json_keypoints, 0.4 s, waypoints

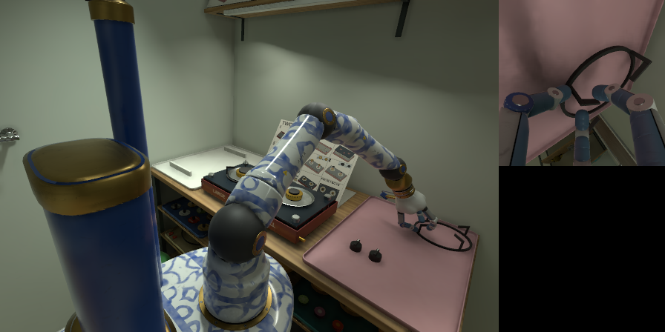R 707 -220 43, 42 -43 -80, 56 -57 60, 29, tips 0 -23 146, 19 12 147, -19 12 146. Base. Camera -220 -291 527, 67 64 -38, 70 -71 4
{"arm": {"points": [656.4, -168.4, 139.0, 692.8, -206.3, 28.3, 720.4, -234.5, 58.1], "thumb": [0.0, -23.1, 146.4], "index": [19.4, 11.5, 146.9], "middle": [-19.3, 11.5, 146.1]}, "base": [0.0, 0.0, 0.000]}

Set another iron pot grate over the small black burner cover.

{"arm": {"points": [660.5, -172.2, 130.1, 697.2, -210.1, 19.5, 724.9, -238.2, 49.4], "thumb": [0.0, -23.2, 146.3], "index": [19.6, 11.7, 147.0], "middle": [-19.4, 11.7, 146.1]}}
